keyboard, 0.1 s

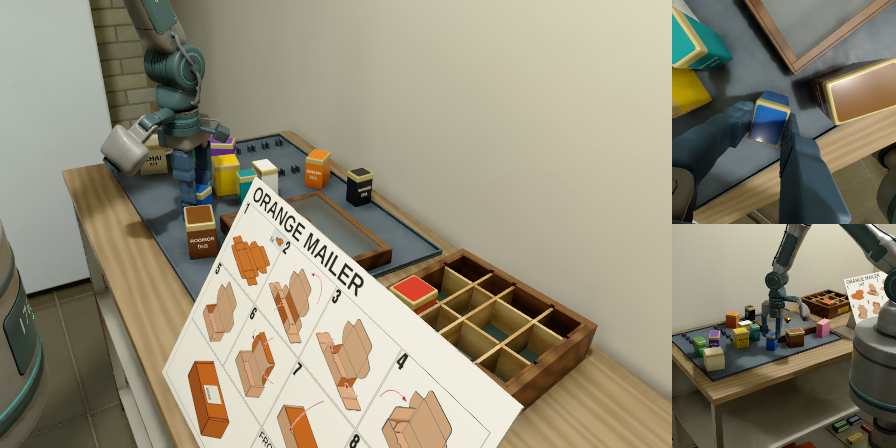R -258 496 917, 1 100 0, -34 0 -94, 37. Base. Camera 565, 2 51 86, 100 -4 0

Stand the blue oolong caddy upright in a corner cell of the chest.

> r8 x9
